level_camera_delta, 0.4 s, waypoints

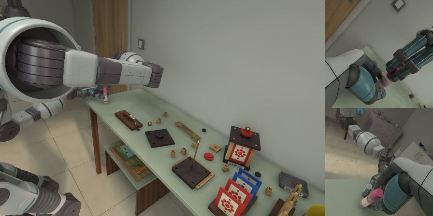R -376 526 1212, 0 100 -1, -100 0 -9, 20, tips 15 34 152, 34 75 155, 9 73 154. L -380 592 1212, 92 17 -35, -36 -1 -93, 20, tips 22 -37 153, 33 -78 154, 10 -78 155. Base. Camera 649, 5 47 88, 99 -10 0

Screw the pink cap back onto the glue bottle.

R500471499501500499527t506487500i500517500m500517500 L501502500500499500485t502475492i498515495m499512495 B500500500
